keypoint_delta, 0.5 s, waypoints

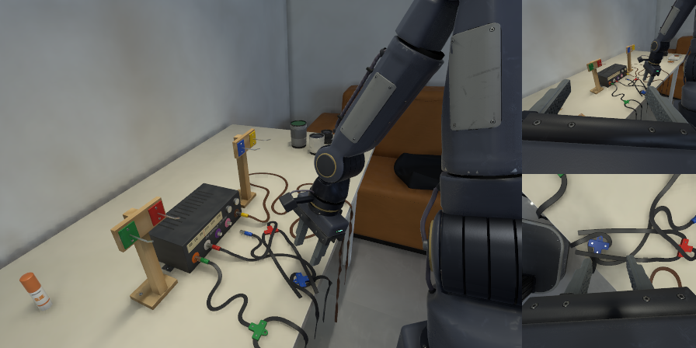R 64 457 468, -25 97 3, -46 -15 87, 50. L 12 178 -64, -30 7 95, 94 22 28, 110. Camera 1315, -4 49 87, 100 8 0

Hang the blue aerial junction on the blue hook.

R527519501442474467481496482 L501500500499499501499499501
